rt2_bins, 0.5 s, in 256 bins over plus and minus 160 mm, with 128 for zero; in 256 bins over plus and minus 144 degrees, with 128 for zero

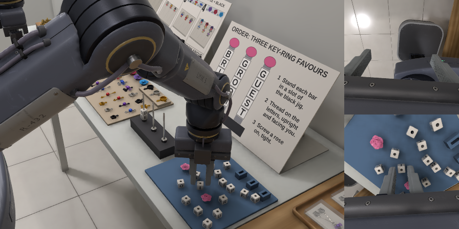R 548 -124 35, 0 0 -100, 87 -50 0, 20. L 261 217 230, 0 0 -100, 0 -100 0, 110. Base. Camera 230 -654 615, 35 75 -56, 91 -42 0

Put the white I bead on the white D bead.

0 128 128 120 128 128 128 208 128 128 128 128 128 128 0 128 128 128
